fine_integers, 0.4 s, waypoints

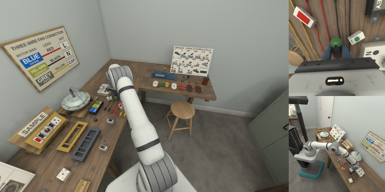R 745 -119 19, 2 -2 -100, 77 64 0, 32. Base. Head -35 43. Camera -8 102 706, 60 -42 -68, -57 -82 0
74529,-11914,1908,13178,28259,-94,3190,0,0,0,-6073,7443

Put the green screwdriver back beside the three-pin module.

74399,-11818,973,13239,28414,48,2891,-7,-1,3,-6070,7443
